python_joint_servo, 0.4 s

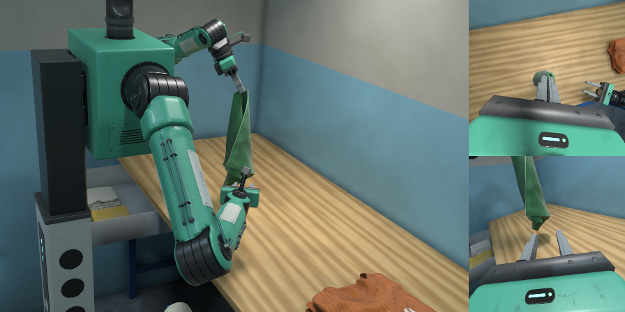R joints -8 53 -40 127 133 -2 -103, 403 -115 992, 58 80 -14, 81 -58 3, 39. L joints 80 40 -63 132 70 -96 60, 496 104 1241, 46 -21 -86, -42 -91 0, 3. Torso joints 781. Base. Camera -367 -1408 1696, 46 81 -37, 88 -47 6
right.servo_j([-0.140, 0.933, -0.696, 2.208, 2.321, -0.029, -1.799])
right.gripper.move(0.039)
left.servo_j([1.391, 0.706, -1.107, 2.302, 1.217, -1.674, 1.046])
left.gripper.move(0.003)
torso.move(0.781)
base.move(0.000, 0.000, 0.000)

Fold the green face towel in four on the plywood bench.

right.servo_j([-0.200, 0.762, -0.683, 2.195, 2.240, 0.047, -1.849])
right.gripper.move(0.036)
left.servo_j([1.428, 0.638, -1.152, 2.270, 1.169, -1.775, 1.271])
left.gripper.move(0.000)
torso.move(0.779)
